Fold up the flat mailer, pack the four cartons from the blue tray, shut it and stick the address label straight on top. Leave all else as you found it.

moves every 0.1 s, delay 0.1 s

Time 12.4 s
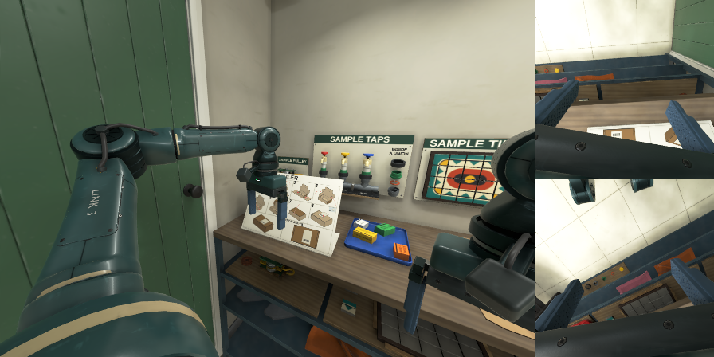C514 R558557284500600500433500574110e605521228 L501553364500600500433500574110e436505327 E548513

hold
E490507
E466526
E433552
E400577
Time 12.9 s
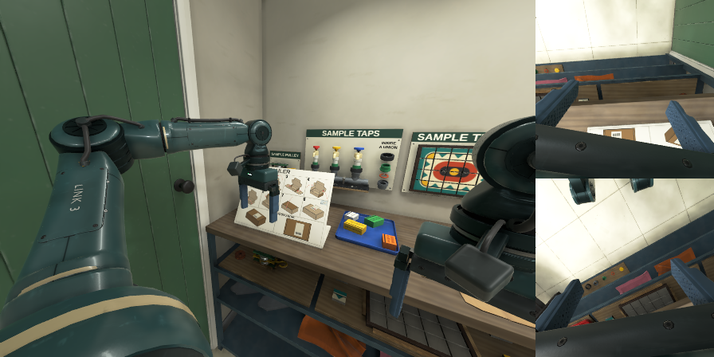C517 R554556288500600500428500569110e605520236 L491551364500600500428500569110e429503322 E544516

E377595
E369600
E379593
E405573
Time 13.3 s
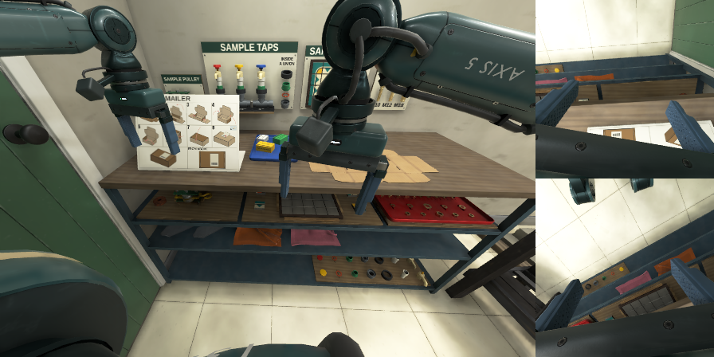C539 R518547308500600500403500526110e588511286 L427543344500600500403500526110e392495278 E515538

E441545
hold
hold
hold
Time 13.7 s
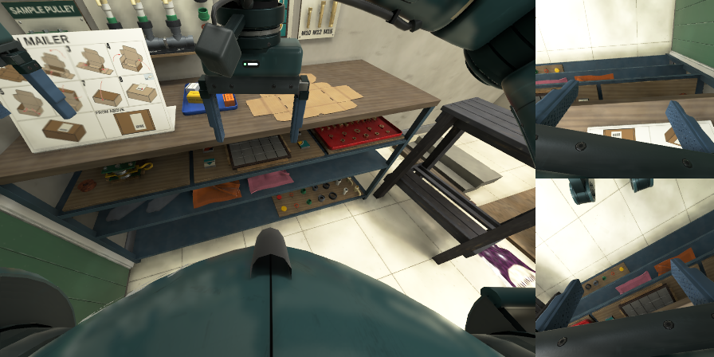C550 R497544312500600500400500500110e570507309 L399539323500600500400500500110e383491250 E500550

hold
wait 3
R500496500e500496500 L500496500e500496500
R500490500e500490500 L500490500e500490500
R500483500e500483500 L500483500e500483500
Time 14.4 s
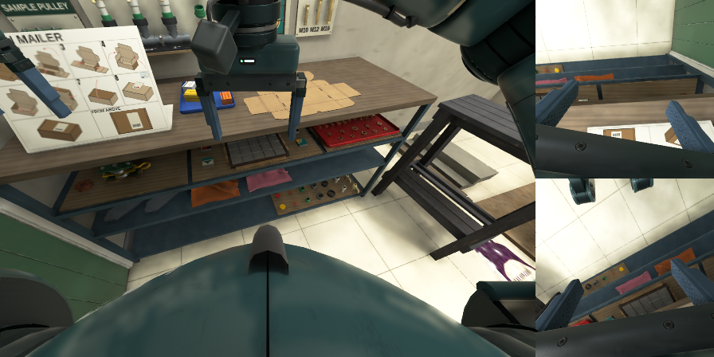C550 R496543312500600500400500499110e570507310 L399539322500600500400500499110e383491249 E500550

R500478500e500479500 L500478500e500479500
R500473500e499475499 L500473500e501476500
R500473500e499476499 L500473500e501476500
R500477500e500478500 L500477500e501478500
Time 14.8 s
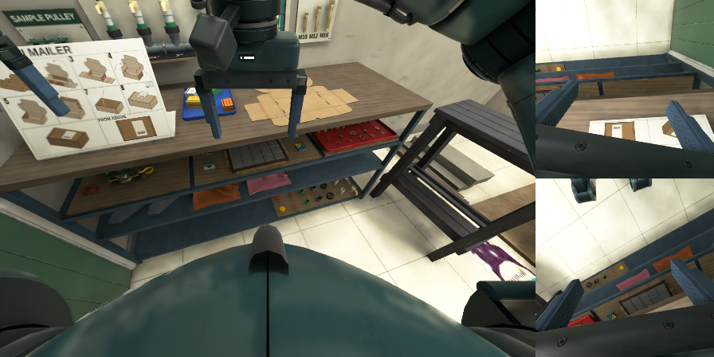C550 R496542312500600500400500499110e569507310 L399538322501600500400501499110e383490249 E500550

R500480500e500480500 L500480500e500479500
R500480500e500479500 L500480500e500479500
R500479500e500479500 L500479500e500479500
R500480500e500480500 L500480500e500480500
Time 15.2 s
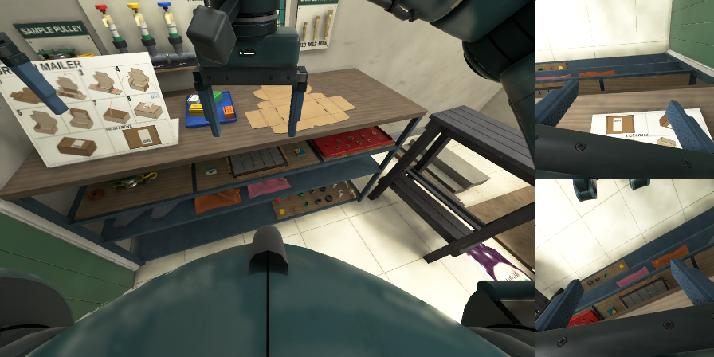C550 R496542312500600500400500499110e569506309 L399537322501600500400501499110e383490249 E500550

R500480500e500480500 L500480500e500480500
R500480500e500480500 L500480500e500480500
R500481500e500480500 L500481500e500480500
R500482500e500481500 L500482500e499481500
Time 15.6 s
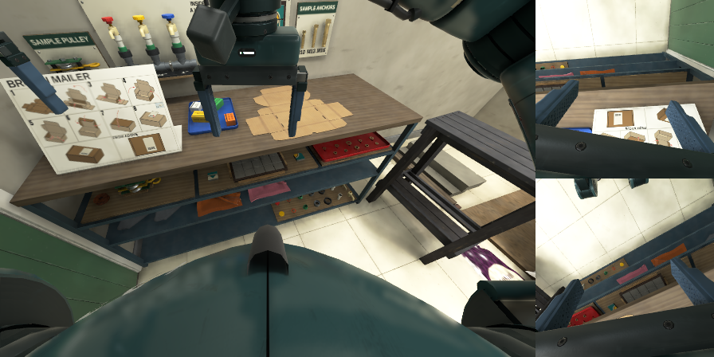C550 R496542312500600500400500499110e569506309 L399537322500600500400500499110e383490249 E500550

R500485500e501482501 L500485500e498482500
R500491500e501488501 L500491500e498487500
hold
hold
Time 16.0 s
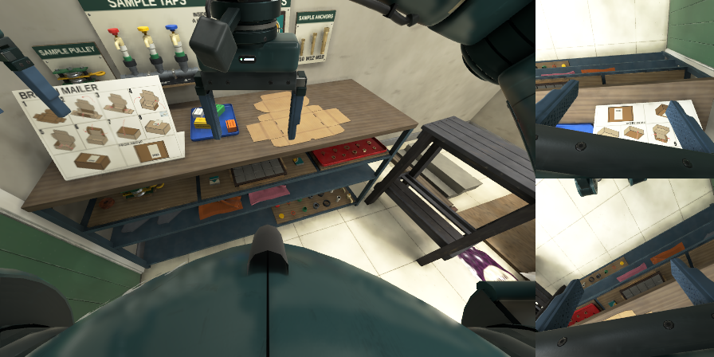C550 R496543312500600500400500499110e570507310 L399539322500600500400500499110e383491249 E500550

hold
L500499500
hold
B501499500
B502497501
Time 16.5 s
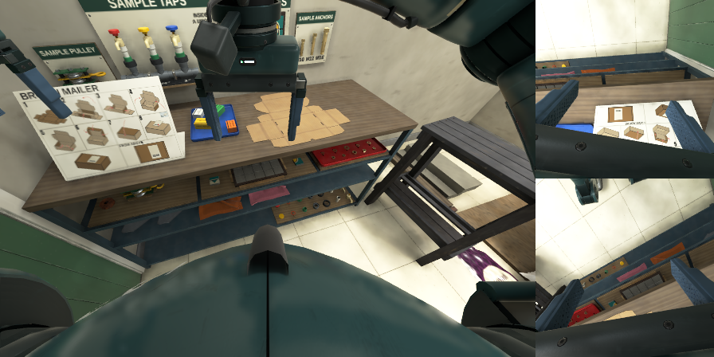C550 R496544312500600500400500499110e570507310 L399539322500600500400500499110e383491249 E500550

B505494503
B507491504
B510487505
B512484506
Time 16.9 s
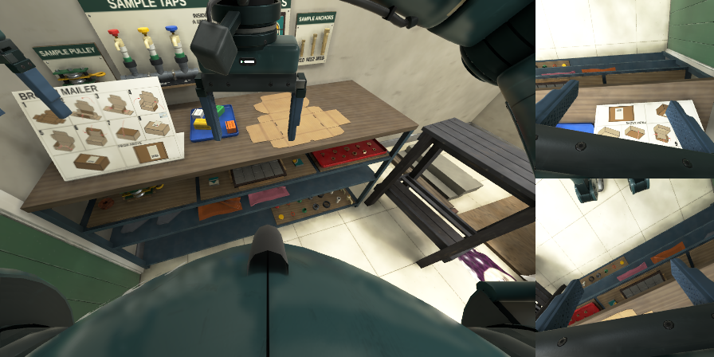C550 R496544312500600500400500499110e570507310 L399539322500600500400500499110e383491249 E500550

B515481508
B518479509
B520476510
B521473511
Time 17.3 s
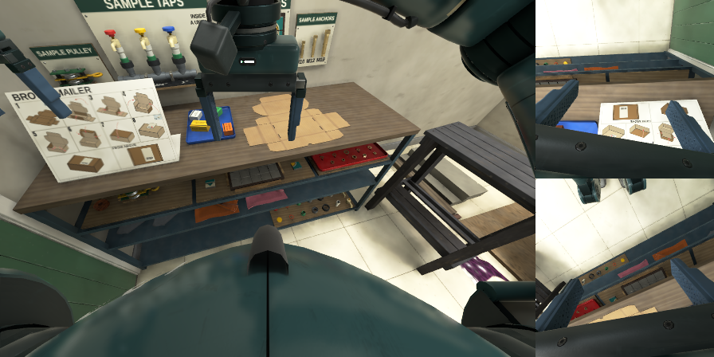C550 R496544312500600500400500499110e570507310 L399539322500600500400500499110e383491249 E500550

B523471513
B525469513
B527467514
B528465515
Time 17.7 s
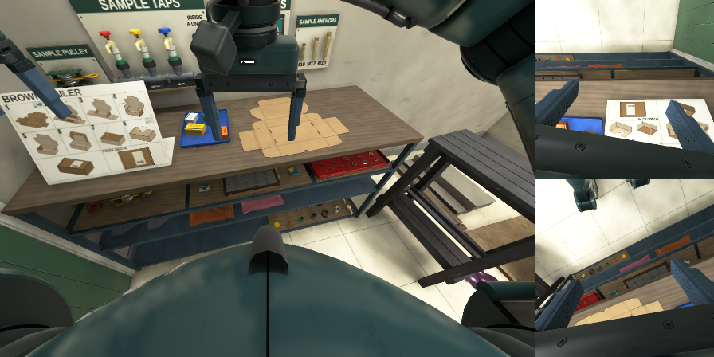C550 R496544312500600500400500499110e570507310 L399539322500600500400500499110e383491249 E500550

B530464516
B530463516
B531462516
B532460516
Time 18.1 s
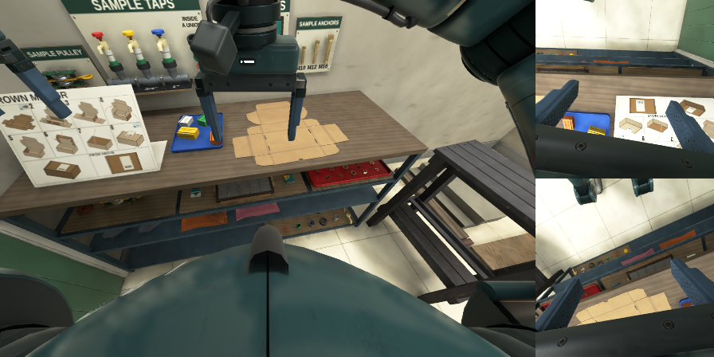C550 R496544312500600500400500499110e570507310 L399539322500600500400500499110e383491249 E500550

B533460516
B533460517
B532460517
B532460517
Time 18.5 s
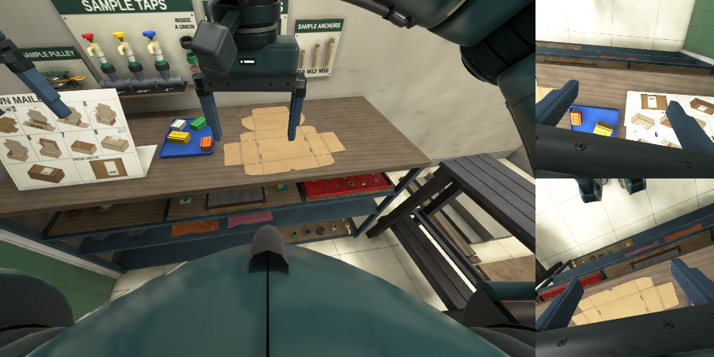C550 R496544312500600500400500499110e569507310 L399539322500600500400500499110e382491249 E500550

B532461517
B531462516
B530463516
B529464515
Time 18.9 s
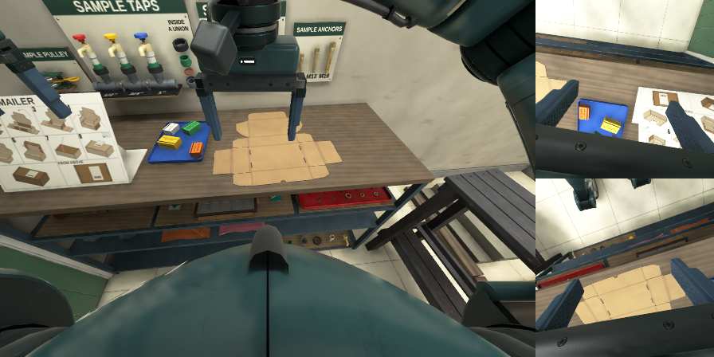C550 R496544312500600500400500499110e569507310 L399539322500600500400500499110e383491249 E500550

B528466514
B526467513
B525469513
B523472513
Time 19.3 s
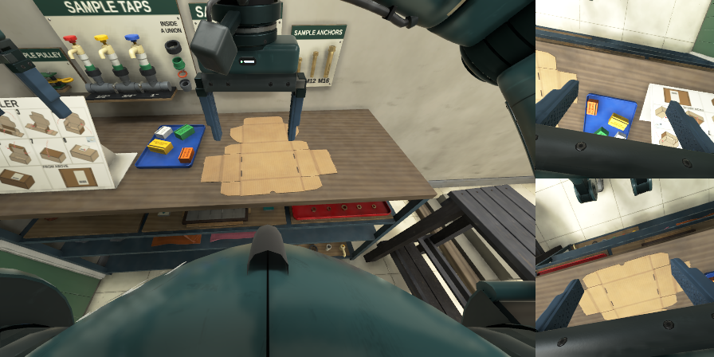C550 R496544312500600500400500499110e570507310 L399539322500600500400500499110e383491249 E500550

B521474511
B518477510
B516479509
B514482507
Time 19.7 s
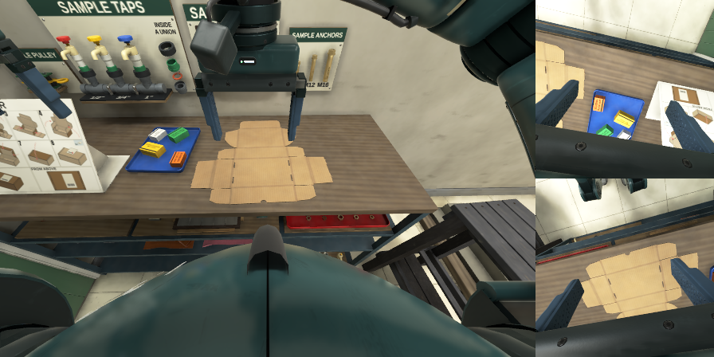C550 R496544312500600500400500499110e570507310 L399539322500600500400500499110e383491249 E500550

B512485506
B510488505
B507491504
B504495502
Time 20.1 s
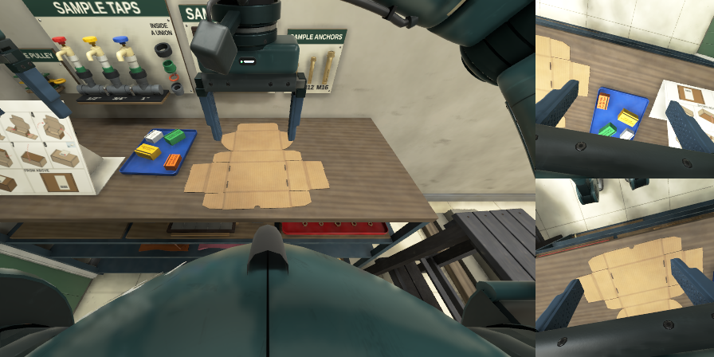C550 R496544312500600500400500499110e569507310 L399539322500600500400500499110e383491249 E500550

hold
hold
hold
hold
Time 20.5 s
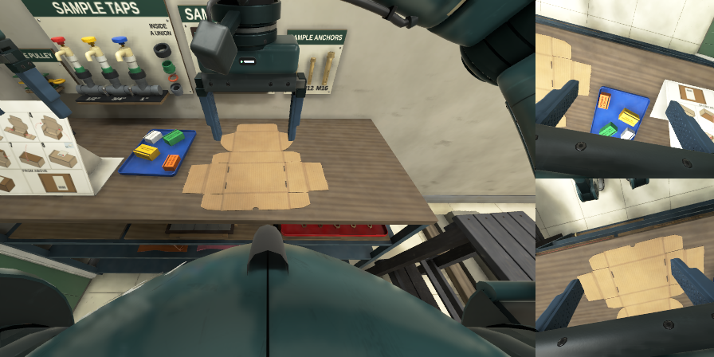C550 R496544312500600500400500499110e570507310 L399539322500600500400500499110e383491249 E500550

hold
R508506510500500500494e509496497
R516513522500500500485e517498496
R523518532
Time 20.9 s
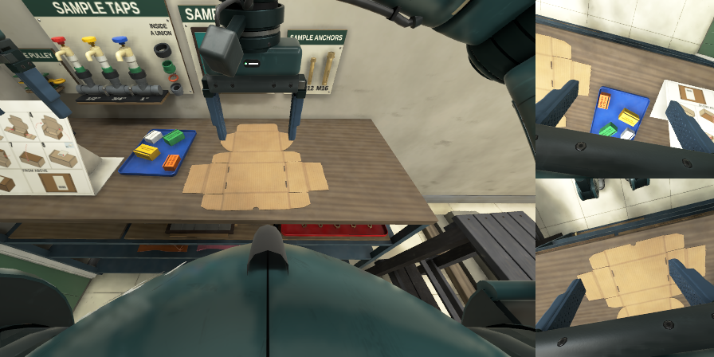C550 R498545315500600500400500499101e571507309 L399539322501600500400501499110e383491249 E500550

R527520536500499500488
R530523540
R532525544500500500488
R533527545500500500500
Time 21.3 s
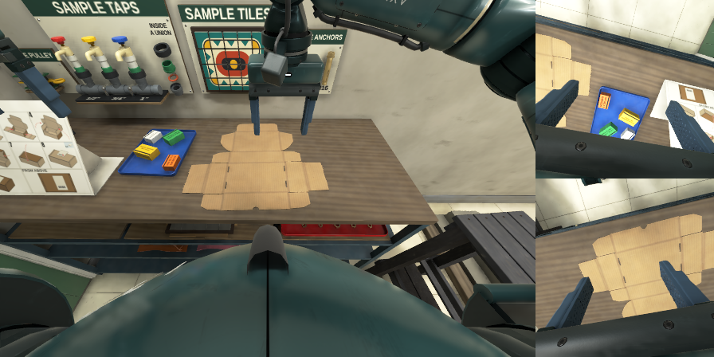C550 R510554331500600500400500498080e580512309 L399539322500600500400500499110e383491249 E500550

R533528545500500500489
R530531544
R526535543500499500492
R520541541
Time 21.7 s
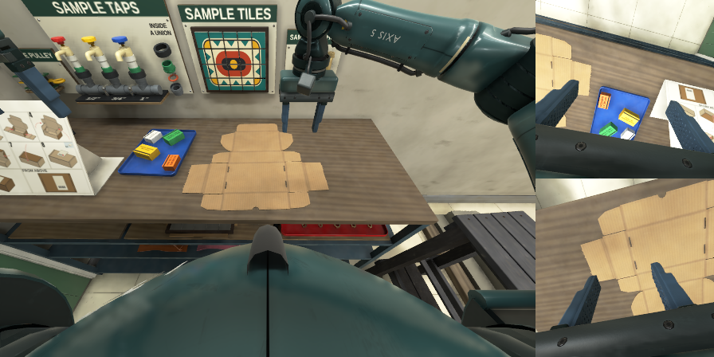C550 R523566350500600499400500498060e586520310 L399539322500600500400500499110e383491249 E500550

R515545537
R508547531
R502546525501500500497
R497541519
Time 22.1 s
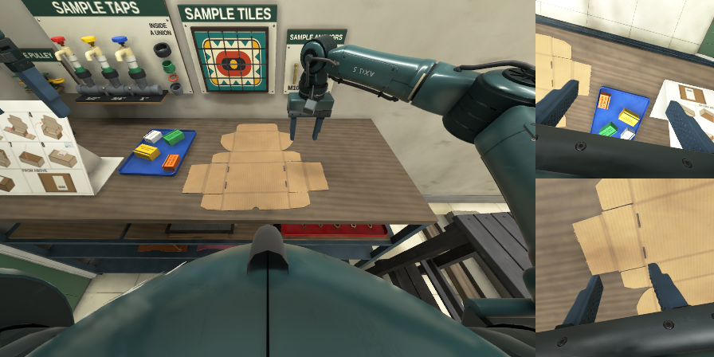C550 R528585365500600499400500497055e583530312 L399539322500600500400500499110e383491249 E500550

R495533513
R496519506
R498507502
hold
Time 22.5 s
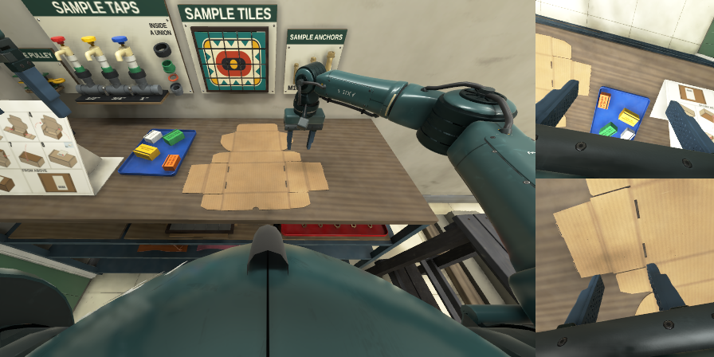C550 R527597370500600500400500497055e577537313 L399539322500600500400500499110e383491249 E500550

hold
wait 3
L498501500501499500500
L494503500502497499500
L489506500503496498500
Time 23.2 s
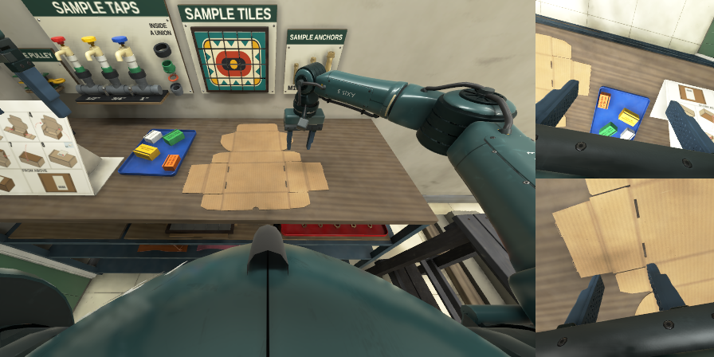C550 R527597370499600500400499497055e577537313 L398539322500600501400500498110e382491249 E500550

L485509501504494497500
L483513501504492496500
L481516501505491495500
L480521502506490494500e486524487
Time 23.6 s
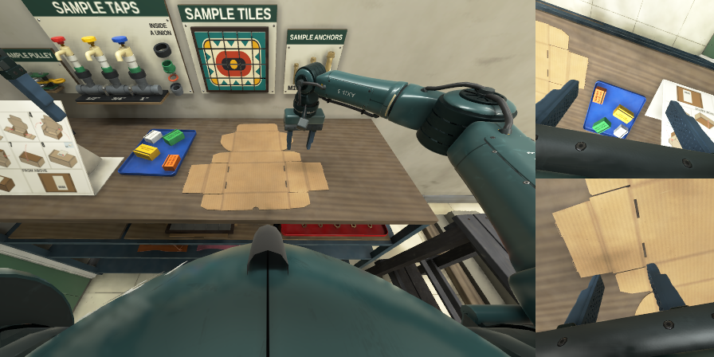C550 R527597370499600500400499497055e577537313 L393542322504600506401505490110e379496245 E500550

L481526503507489493500
L484530505507489492500
L488535508507489491500
L493539511506489490500
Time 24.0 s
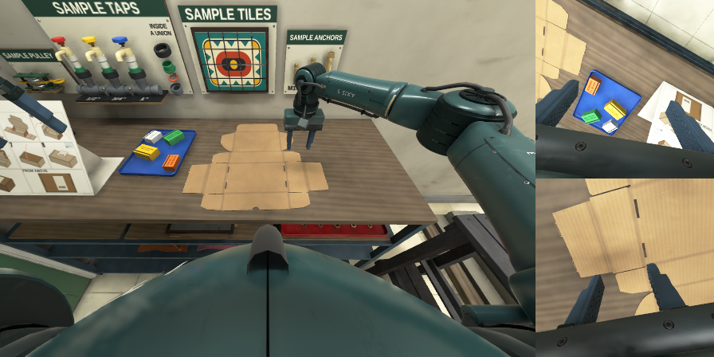C550 R527597370499600500400499497055e577537313 L385553324513598517404517476110e372509240 E500550

L501542514505490489500e491546500
L509545518504492489500e494549506
L518547521503493488500e497552511
L528548524502495487500e502552518
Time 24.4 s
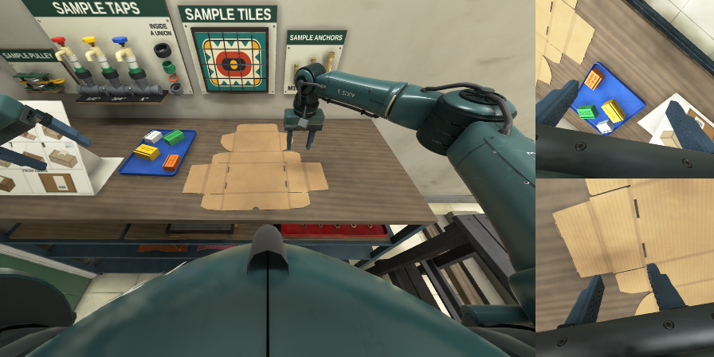C550 R527597370499600500400499497055e577537313 L384571330525593527413534464110e368529240 E500550

L540546527500498487500e507549527
L550543528497501489500e512545535
L557539528495504491500e517537541
L562533526494507493500e521529545
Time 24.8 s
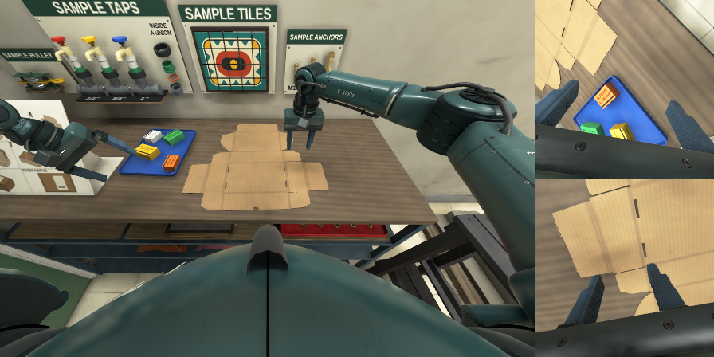C550 R527597370500600500400500497055e577537313 L400590340541587527422549461110e371550251 E500550

L564527524494510496500e524521548
L564521521494511499500e527514549
L561515518494512503500e529504549
L556509516495512506500e530496547
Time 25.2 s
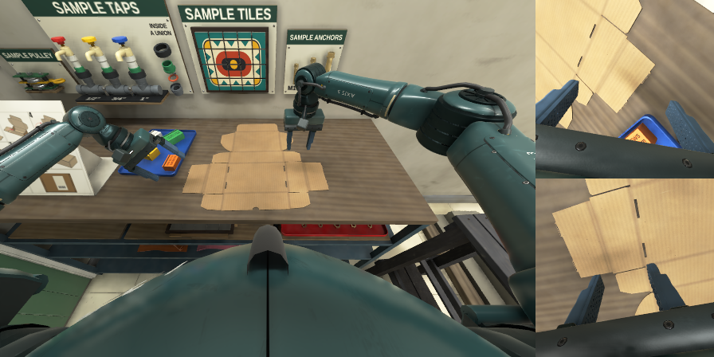C550 R527597370500600500400500497055e577537313 L426603351549586513421551466110e381560271 E500550

L550505514496512509500e531490545
L544501512497511511500e531485541
L537497512498511512500e532482537
L529495512500510513500e531478533
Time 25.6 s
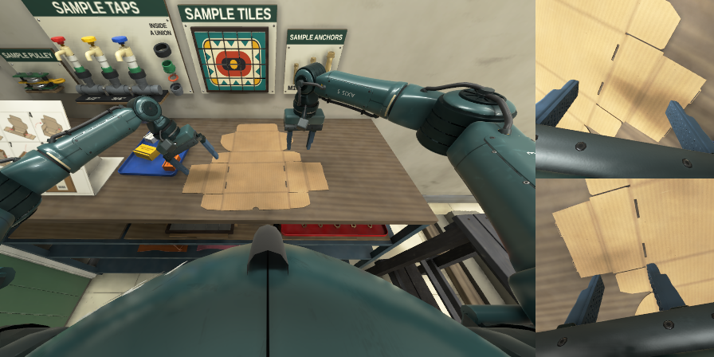C550 R527597370500600500400500497055e577537313 L448605358540592499410538478110e394556290 E500550

L523493511501508514500e528476527
L517491511502507514500e526476522
L513489511503506513500e524478518
L509489511503505512500e522479515
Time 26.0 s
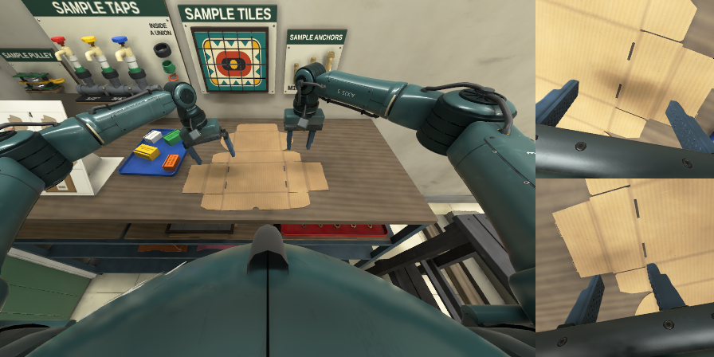C550 R527597370500600500400500497055e577537313 L458603363520598496402520490110e406547303 E500550

L506490509503503511500e518482511
L504491508502502509500e515484508
Re500496500 L502492506502502506500e511489506
L501494504502501504500e506492503
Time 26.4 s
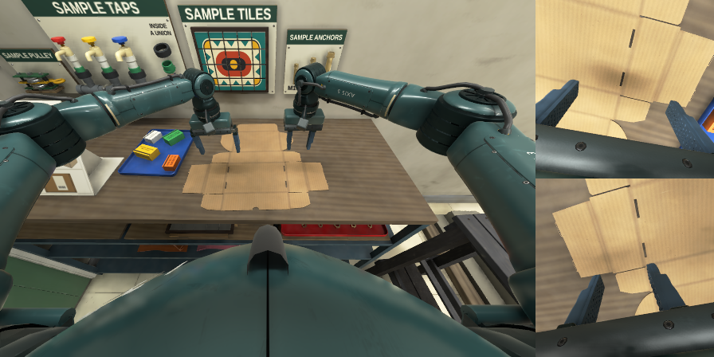C550 R527596370500600500400500497055e577537313 L461598367504600499400504496110e414538308 E500550

hold
L501500500500500501500
hold
L500500500
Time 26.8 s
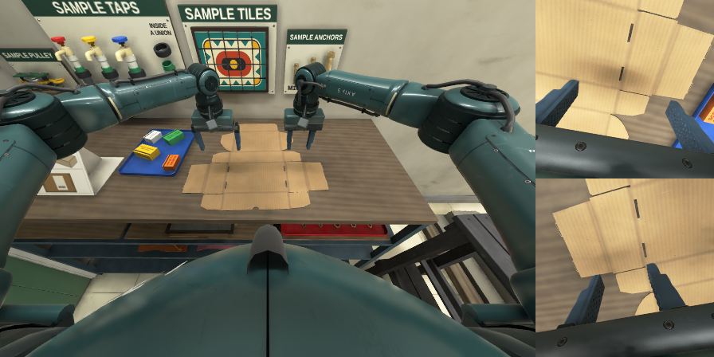C550 R527597370500600500400500497055e577536313 L462596368500600500400500497110e416536309 E500550

hold
hold
R496512502501500500500 L498513502500500500483
R492525504503499500500 L497527504500500500460
R489536505504499500500 L496537505
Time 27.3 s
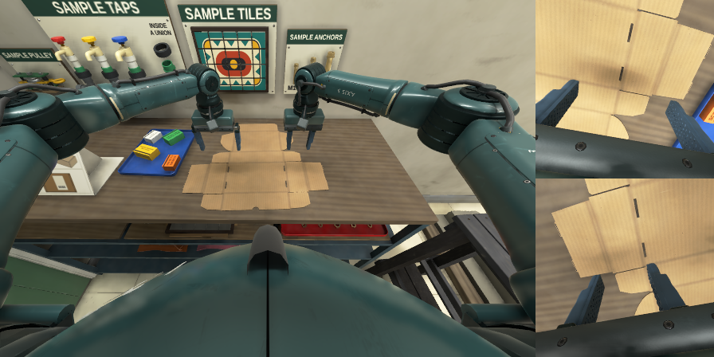C550 R526598370499600501400499497055e577537314 L461598368500600500400500497110e416537309 E500550

R489538506505499500500 L496539505500499499460
R491538505504499500500 L496538504501499499465
R493534504503499500500 L496534503501499500472
R496529502502500500500 L498529502
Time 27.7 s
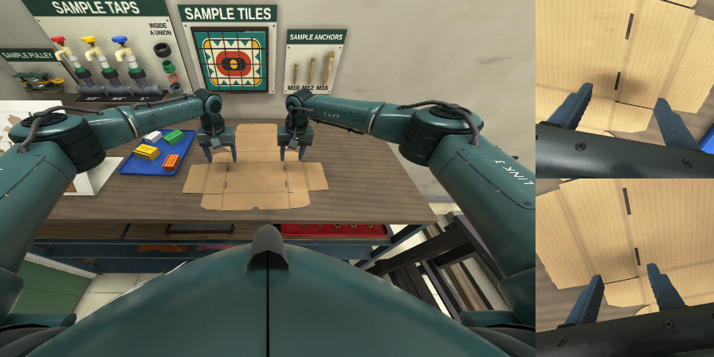C550 R522613372499600506400500495055e572545314 L460614370500600500400500496074e419546309 E500550

R498524500 L499524501500500500500e506509500
R500518500501500500500 L500517500
R500512500 L500511500
R500506498 L501506498
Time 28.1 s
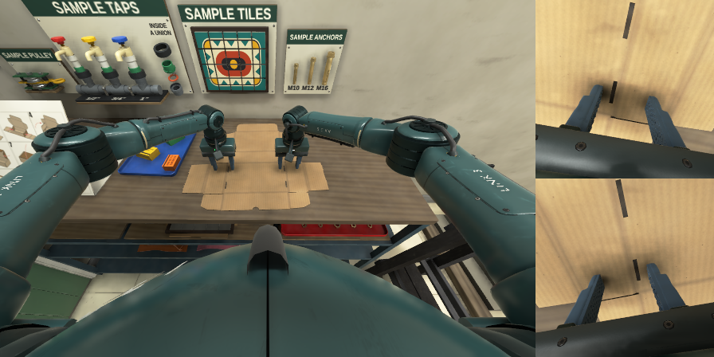C550 R521624373499600508400500495055e569550313 L459625370500600500400500495054e421550309 E500550

R501506496 L502507496
R502506492 L503507492
R504506487499501500500 L504507488499501500500
R505506484 L505507485
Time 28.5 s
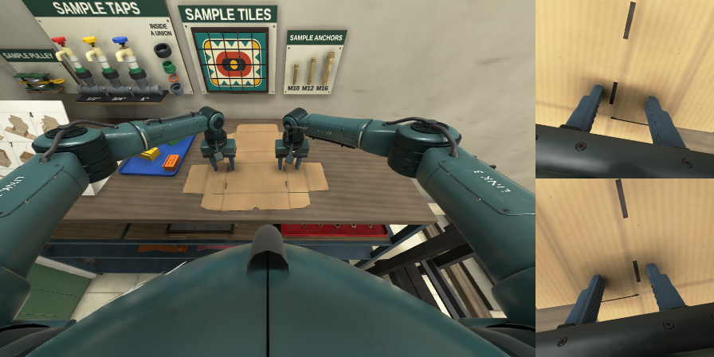C550 R521624372499600510400500495055e571550313 L459625370500600501400500495055e420551309 E500550

R506506482 L506507483
R506506481498501500500 L506507482499501500500
R507506481498502500500 L506507482
R507506481 L506507482498501500500
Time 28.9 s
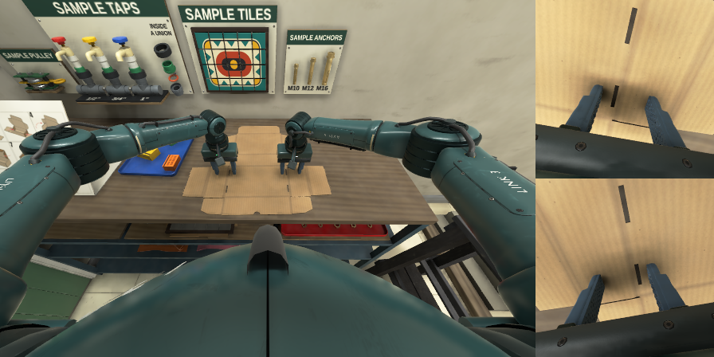C550 R523624366499599510400500496055e577549312 L461625365500600502400500497055e417550307 E500550

R506506481 L506507482498501500500
R506505482499501500500 L505507483
R505505485 L504507486498501500500
R504505489 L503507489
